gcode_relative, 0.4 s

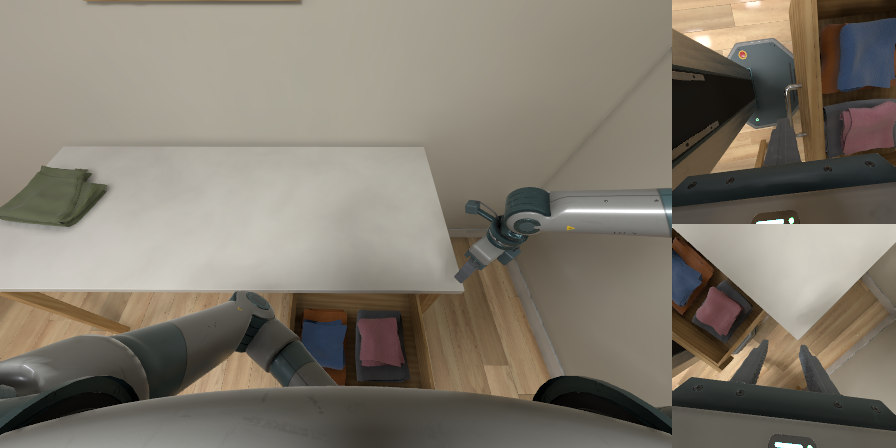R 424 -356 981, 0 1 -100, 55 -83 -1, 58. L 76 -61 810, 8 1 -100, 100 0 8, 0. Base. Head 0 55. Camera 126 -3 1628, 57 0 -82, 0 -100 0

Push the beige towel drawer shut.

T2 G91 G1 X-2.9 Y-1.0 Z-59.4 A-0.1 B-2.3 C0.1 S0.0
